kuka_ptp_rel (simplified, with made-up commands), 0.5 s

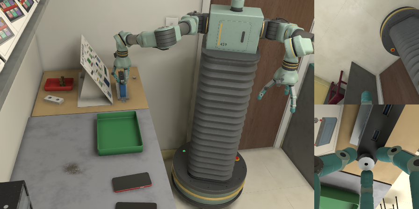R joints 97 13 104 112 66 86 -69, 274 -568 115, 0 -2 -100, -18 98 -2, 29, tips 0 -23 147, 20 11 147, -19 12 147. L joints 98 36 -86 91 -126 123 -77, 534 199 258, 0 0 -100, 0 -100 0, 142, tips 0 82 147, 71 -41 147, -71 -41 147. Torso joints 477. Base. Camera 1713 -145 929, -83 -13 -54, -18 98 3

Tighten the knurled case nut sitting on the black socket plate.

R: PTP_REL {A1 6.89, A2 2.21, A3 5.31, A4 0.03, A5 -0.04, A6 -11.39, A7 -49.97}
R: GRIP(29.6)
